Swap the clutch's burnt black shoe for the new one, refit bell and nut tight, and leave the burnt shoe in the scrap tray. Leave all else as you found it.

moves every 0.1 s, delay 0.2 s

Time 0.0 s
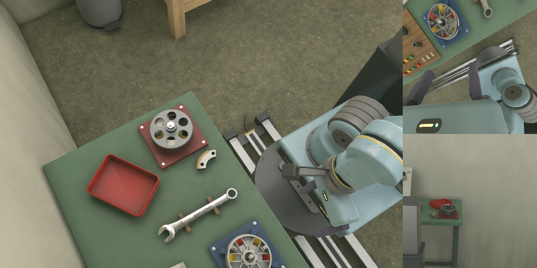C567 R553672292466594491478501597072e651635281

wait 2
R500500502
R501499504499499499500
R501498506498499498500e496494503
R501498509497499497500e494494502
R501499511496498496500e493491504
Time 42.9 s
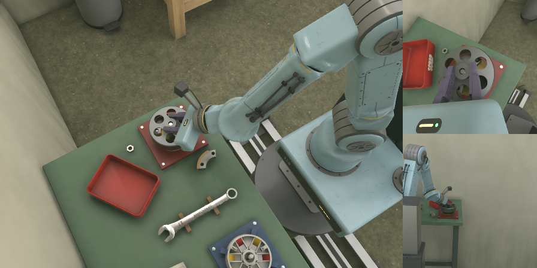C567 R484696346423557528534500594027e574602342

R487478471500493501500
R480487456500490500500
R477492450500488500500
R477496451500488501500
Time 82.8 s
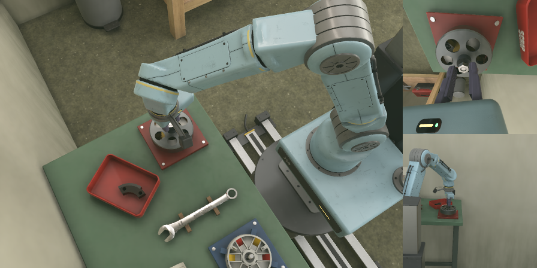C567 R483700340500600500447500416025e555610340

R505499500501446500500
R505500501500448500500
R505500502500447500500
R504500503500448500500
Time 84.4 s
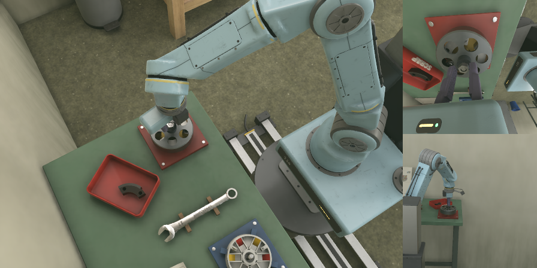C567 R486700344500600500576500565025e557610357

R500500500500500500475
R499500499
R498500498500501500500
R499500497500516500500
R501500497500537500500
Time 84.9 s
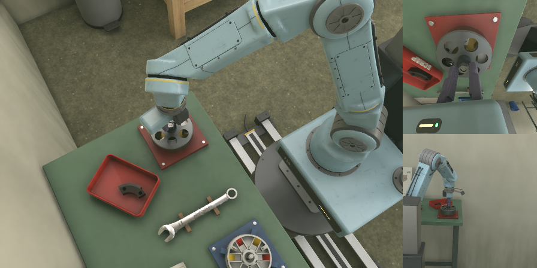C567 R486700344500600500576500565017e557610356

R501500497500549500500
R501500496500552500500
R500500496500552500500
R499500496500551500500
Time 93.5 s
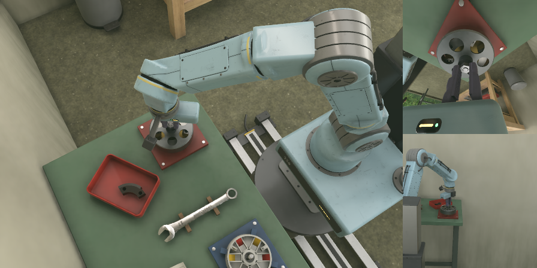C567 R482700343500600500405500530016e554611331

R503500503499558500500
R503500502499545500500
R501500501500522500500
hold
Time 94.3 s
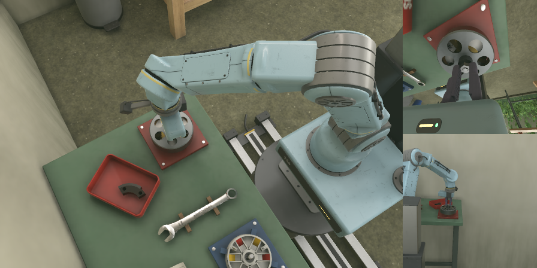C567 R484700344499600500468500595016e554612325

R496500498500454500500e498498516
R496500496500444500500
R497500495500443500500
R498500494501442500500
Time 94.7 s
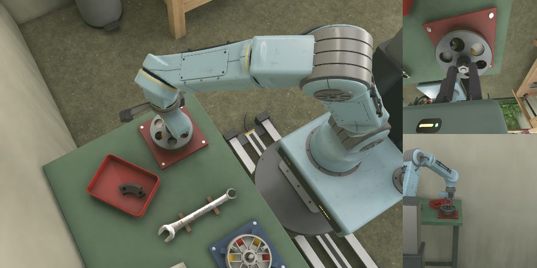C567 R482701344500600500429500570025e553611330

R499500495501443500500
R500500495500443500500
R501500495500443500500
R503500495500444500500
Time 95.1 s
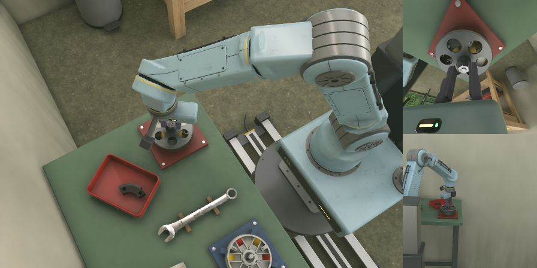C567 R482701342500600500400500490025e553611335

R504500495500444500500
R504500497500446500500
R504500498500446500500
R505500499500445501500
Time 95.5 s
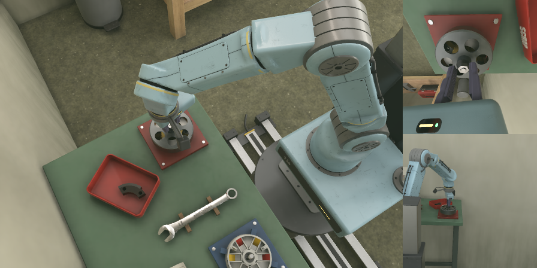C567 R483701340500600500442500419025e555610339

R505500500500445501500
R505499501501446500500
R505500501501447500500
R505500502500447500500
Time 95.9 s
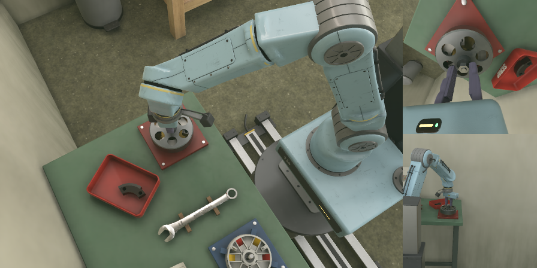C567 R485701340500600500520500402025e556609344

R504500504500447500500
R503500505500447500500e502500515
R502500504500447500500
R501500505500449500500
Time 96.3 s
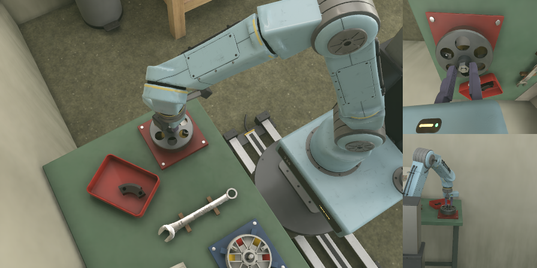C567 R487701341500600500584500446025e557609349

R500500505500448500500
R500500505500448501500
R498500504500448501500
R498500504500449500500
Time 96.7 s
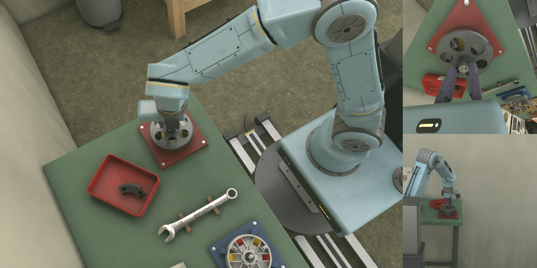C567 R487700343500600500597500522025e557609354

R498500504500464500500
R499500502500486500500
hold
hold
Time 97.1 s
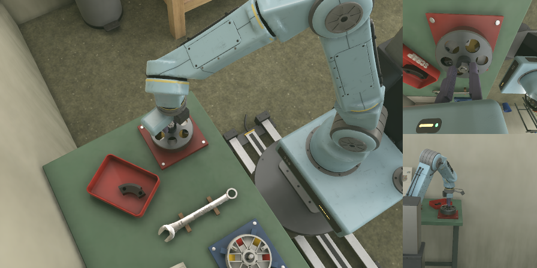C567 R486700345499600500568500573025e557610357

R499500499500500500475
R498500497500503500500
R499500497500522500500
R501500497500542500500
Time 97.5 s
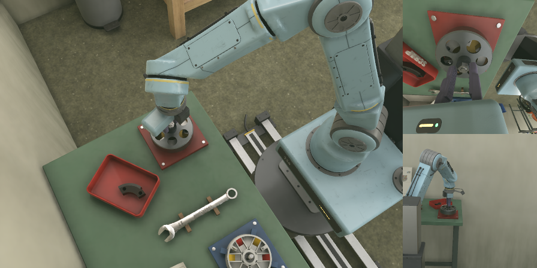C567 R486701344500600500566500575021e556610357

R501500497500550500500
R501500496500552500500
R500500496500553500500
R499500496499552500500
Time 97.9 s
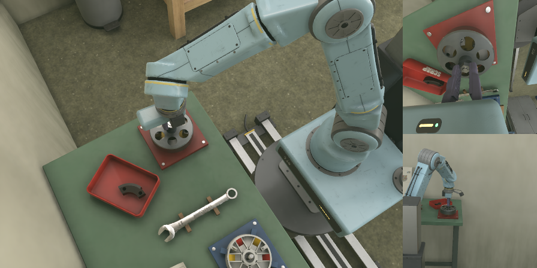C567 R486701343500600500597500523016e557609352

R499500496499552500500
R498500497500553500500
R497500497500553500500
R497500498500552500500
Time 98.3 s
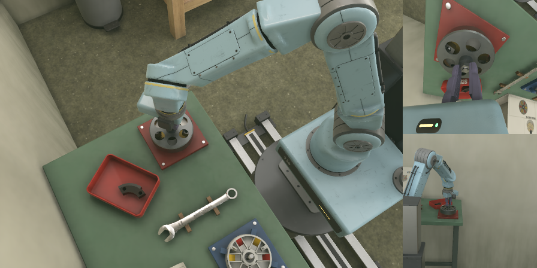C567 R486701342500600500590500456016e557609349

R496500498500552500500
R496500499500554500500
R496500500499554500500
R496500500499555500500e496502494
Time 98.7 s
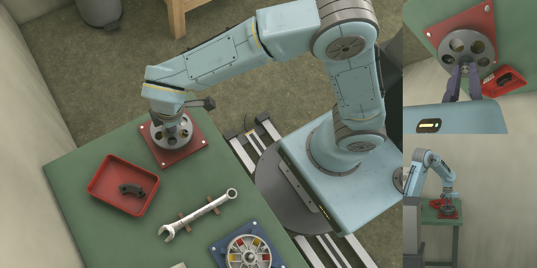C567 R485701340500600500521500402016e556609342

R496500501500555500500
R496500502499554500500
R497500503499555500500
R497500503499555500500
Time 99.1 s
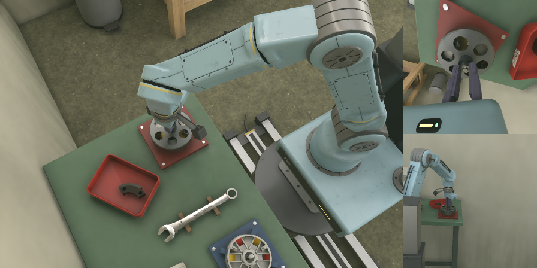C567 R483701341499600500442500418016e555610339

R498500504499555500500
R499501504499554500500
R500501504499554499500
R500501504500555499500
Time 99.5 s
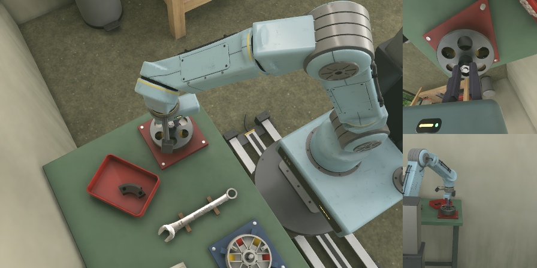C567 R482701342499600500401499488016e554610334

R501501504500556500500
R502501503500557500500
R503501503500558500500
R502501502500544500500
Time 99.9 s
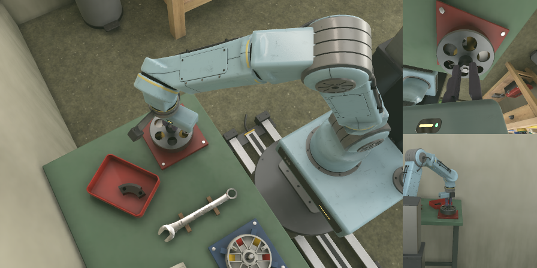C567 R483701344500600500425500566016e554611328

R501501501500521500500
hold
hold
R499500502500499500510
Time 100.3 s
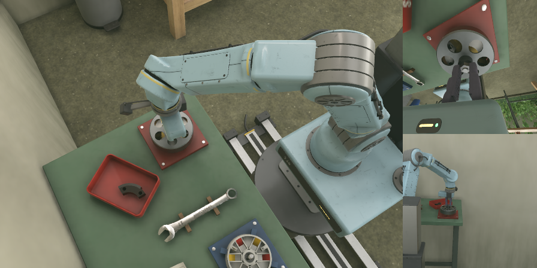C567 R484701344500600500468500595016e554612325

R498500503500496500509
R497501501500476500500
R496501497500454500500
R496499496500443501500
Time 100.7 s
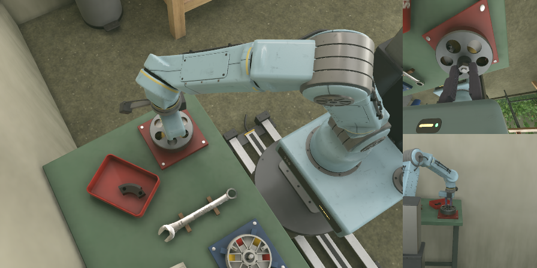C567 R483701345500600500462500592025e553612326

R497499496500443501500
R498500495500443500500
R499501495501443500500
R500500495501442500500
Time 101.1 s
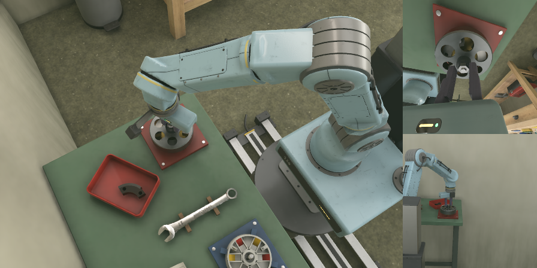C567 R482701343499600500406499534025e553611332

R502499495500444500500
R502500495500445500500
R504500496501445500500e503498514
R504500496501444500500
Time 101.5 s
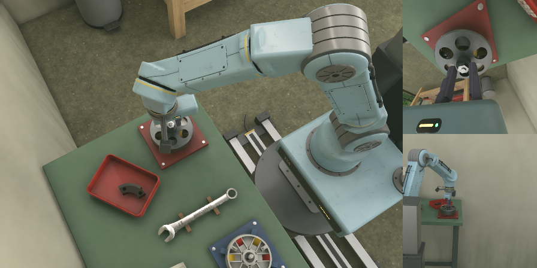C567 R482701341500600500409500459025e554611336

R505500498500445500500
R505500498500447500500
R505500500500446500500
R505500501500446500500
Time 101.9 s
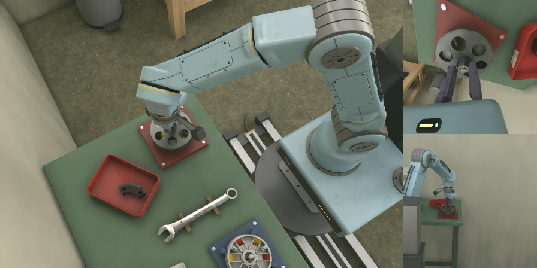C567 R484701340500600500479500402025e555610342

R505500502500446500500
R505500502500448501500
R504500504500447501500
R503500505500448500500
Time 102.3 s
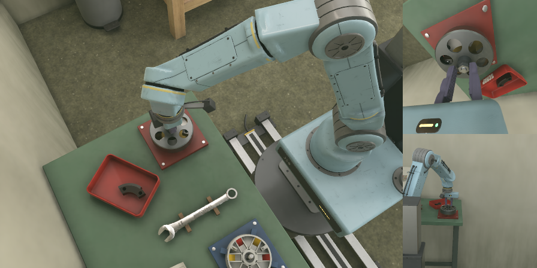C567 R486701340500600500557500418025e557609347

R502500505501448500500
R501500504500448500500
R500500505500447500500
R499500506500448500500
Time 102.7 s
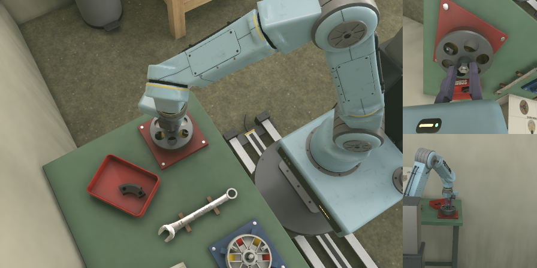C567 R487701342500600500599500483025e557609351

R498500505500448500500
R497500504500448500500
R498500502500463500500e498502512
R499500501
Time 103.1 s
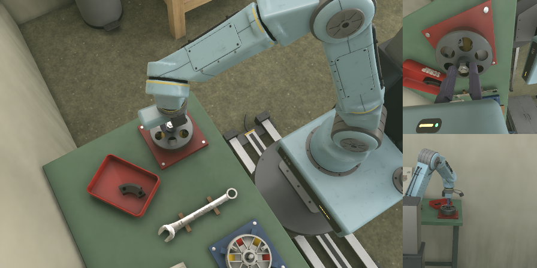C567 R486701344500600500581500558025e557610356

R500500501500497500500
R500500500
R500500500500501500475
R499500499
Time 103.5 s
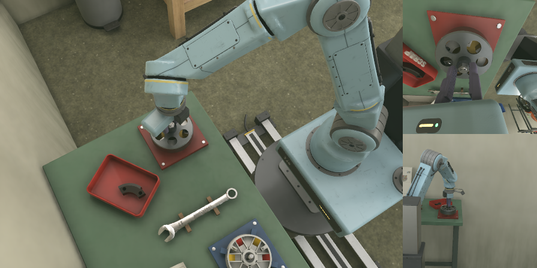C567 R486701345500600500565500576025e556610358

R499500498
R501500498500516500500
R502500497500538500500
R502500497500550500500
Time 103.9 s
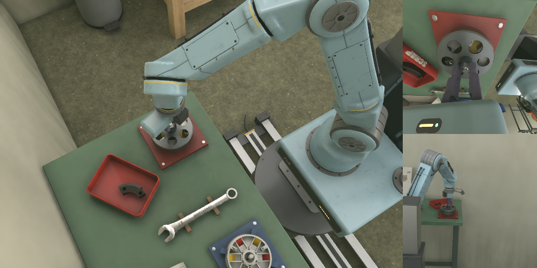C567 R486701344500600500566500575016e556610358

R501500496500553500500
R501500496500553500500
R500500496500552500500
R499500496500552500500
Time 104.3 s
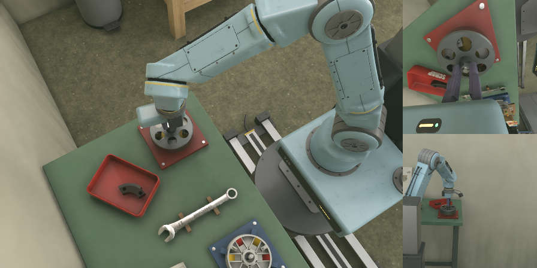C567 R486701343500600500598500519016e557609353

R498500496500551500500
R498500497500552500500
R497500497499553500500
R496500498499554500500
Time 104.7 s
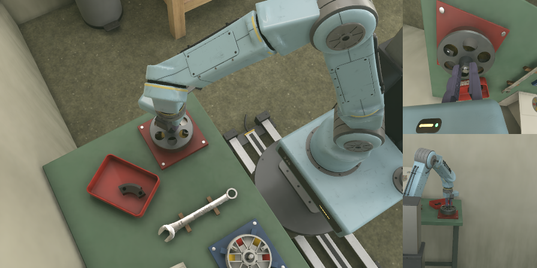C567 R486701341500600500577500436016e556609347

R496500499500553500500
R496500499500553500500
R496500500500553500500
R496500501500554500500
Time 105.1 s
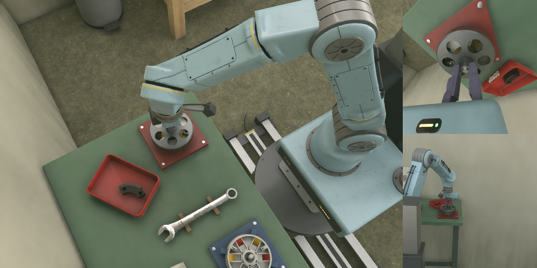C567 R485701340500600500506500400016e556609342

R496500502499554500500
R496500502499554500500
R497500503500554500500e498502493
R498500504500557500500
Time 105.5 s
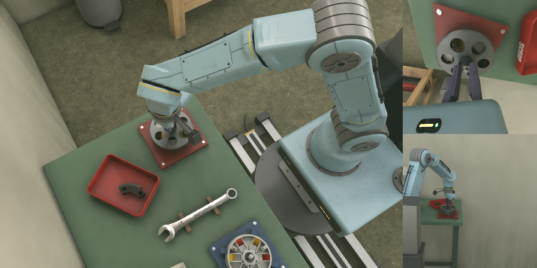C567 R483701341500600500431500427016e554610337

R499500504499556500500
R499500504499557500500
R500500504499557500500
R501500504499556500500
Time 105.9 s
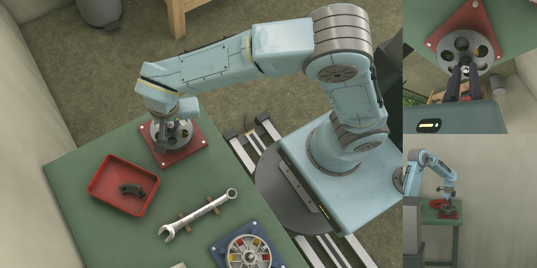C567 R482701342500600500400500505016e554611333

R502500503499548500500
R502500502500536500500
R502500502500529500500
R502500501500528500500
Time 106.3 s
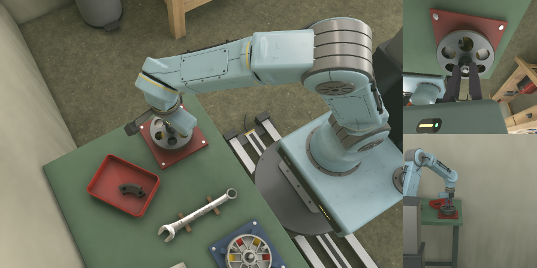C567 R483701344499600500432500573016e554611328

R502500501500528500500
R502500501500528499500
R501500501499521500500
R501500500500510500500
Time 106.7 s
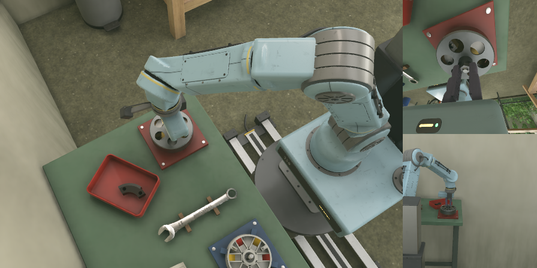C567 R484701344500600500467500594016e554612325

R500500500
hold
R500500500500501500515
hold
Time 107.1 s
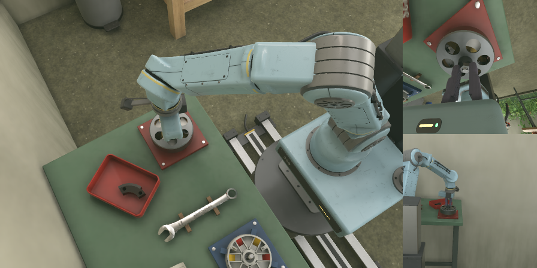C567 R484701344500600500480500598016e554612324

hold
R500500501
R500499502
R500497502
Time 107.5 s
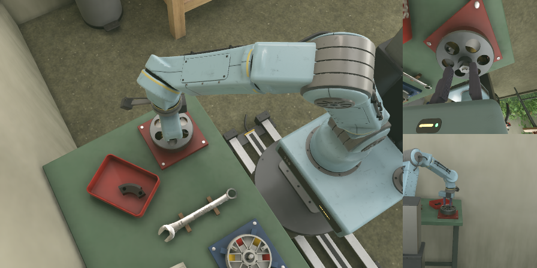C567 R484701345500600500480500598032e554612324

R500494501
R500490500
R500485500
R504485485494497497500
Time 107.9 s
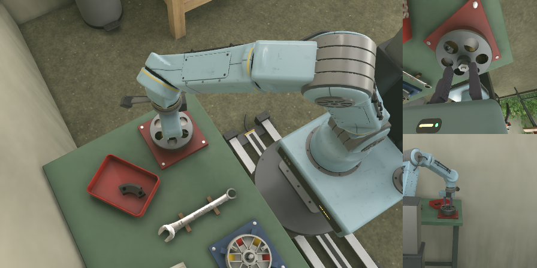C567 R484699345500600500480500598032e555612324

R511490463486494491500
R514497449479492493500
R513503446475492500500
R511506451475494509500
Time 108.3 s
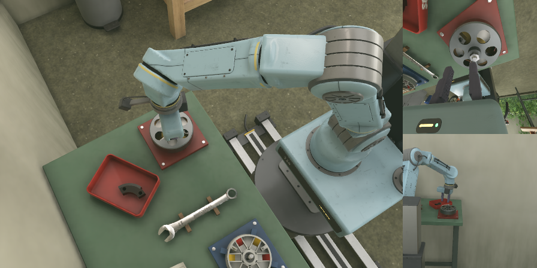C567 R487694335507599486475515596032e557610326

R509507453477496516500
R507507460483498520500
R505507467488499522500e519490511
R504506473492500522500
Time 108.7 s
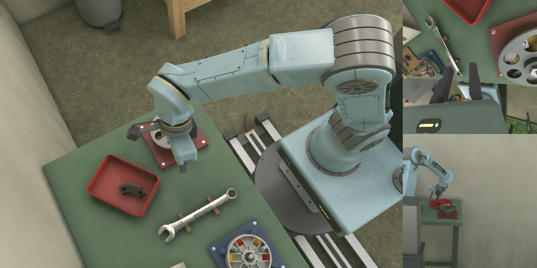C567 R491697313494589454462541583032e563607329

R503505480496501519500
R502505483499502515500
R502505487500502513500
R502504487500502513500
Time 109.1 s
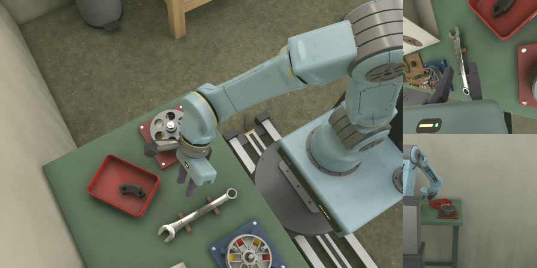C567 R492699303470579447451535580032e569604331

R502504488501502513500
R502505488502502512500
R502506490503502511500e503501488
R501506490504503511500e504502482
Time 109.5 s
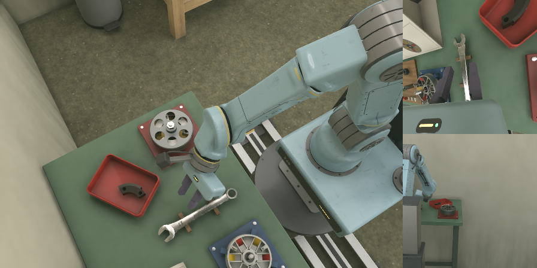C567 R493701297453572449447524582031e571604330

R501506490504503511500e505503479
R501507490505503511500e504504474
R501511490506503511500e502507466
R501514490507503511500
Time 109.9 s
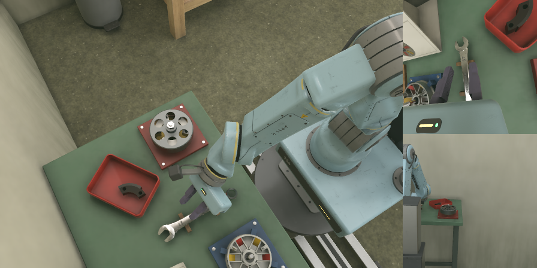C567 R493704293441566455448511585031e573605321

R501510494505503508500
R500504498
hold
hold
